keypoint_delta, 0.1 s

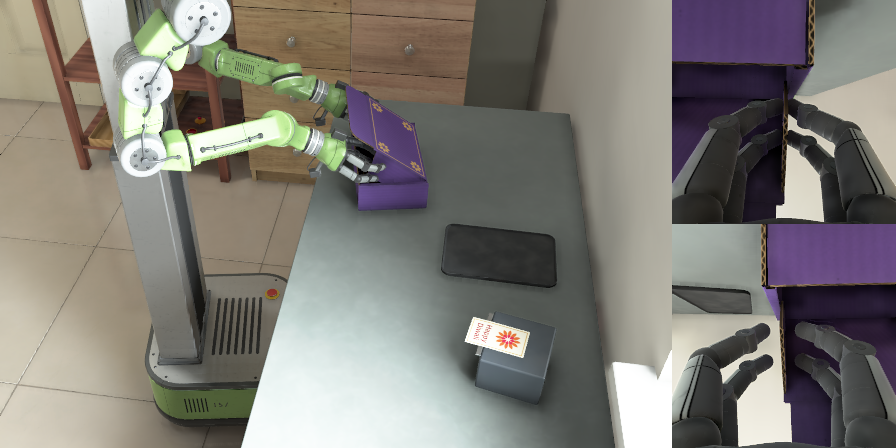R 85 1082 1434, 89 46 4, -5 1 100, 23, tips 18 -21 146, 18 19 146, -18 19 146, -18 -20 146. L 93 1093 1667, 89 46 4, -5 0 100, 0, tips 18 7 146, 18 -6 146, -18 -7 146, -18 7 146. Base. Camera 1208, -1 66 75, 100 1 0

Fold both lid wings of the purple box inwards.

R461473498501497498495506506t500499500i500502500m500502500r500498500 L500501500500499500500499500t500487494i500516492m500518490r500482491 B500500500
